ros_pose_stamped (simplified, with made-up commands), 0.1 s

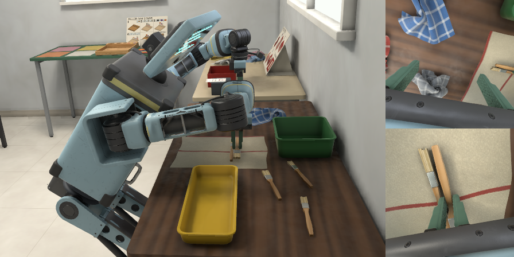R 428 62 25, -1 1 -100, 100 1 -1, 13. L 440 334 180, 0 0 -100, 0 -100 0, 110. Base. Camera 466 -1376 645, -13 93 -35, 99 12 -6
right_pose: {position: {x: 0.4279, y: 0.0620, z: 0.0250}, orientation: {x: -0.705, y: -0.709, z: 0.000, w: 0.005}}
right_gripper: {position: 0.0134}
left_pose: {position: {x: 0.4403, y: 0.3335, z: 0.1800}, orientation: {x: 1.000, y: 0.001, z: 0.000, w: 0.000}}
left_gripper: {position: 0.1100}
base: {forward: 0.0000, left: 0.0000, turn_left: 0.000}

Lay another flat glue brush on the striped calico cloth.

right_pose: {position: {x: 0.4281, y: 0.0618, z: 0.0250}, orientation: {x: -0.705, y: -0.709, z: 0.000, w: 0.005}}
right_gripper: {position: 0.0324}
left_pose: {position: {x: 0.4405, y: 0.3335, z: 0.1799}, orientation: {x: 1.000, y: 0.001, z: 0.000, w: 0.000}}
base: {forward: -0.0001, left: 0.0000, turn_left: 0.000}
